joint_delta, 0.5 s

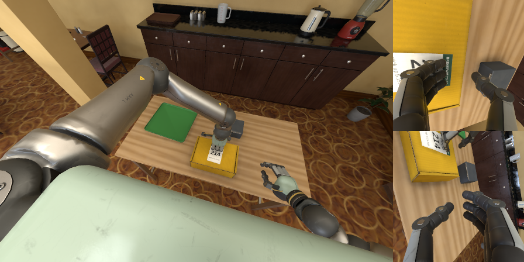R joints 41 86 -111 141 34 -27 70, 379 -234 217, 73 36 -59, 66 -13 74, 17, tips 0 -18 145, 23 16 147, 0 16 146, -23 16 146. L joints 88 4 -122 92 -57 -21 -3, 522 -6 121, 30 0 -95, 95 0 30, 47, tips 0 34 145, 23 -31 146, 0 -31 146, -23 -31 146. Torso joints 867. Base. Head 16 56. Camera 122 16 801, 54 15 -83, 27 -96 0

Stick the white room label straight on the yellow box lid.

R500500500500500499500521t500488500i500512500m500512500r500513500 L495500499525492480522506t500499500i500495502m500494501r500494501 B500500500
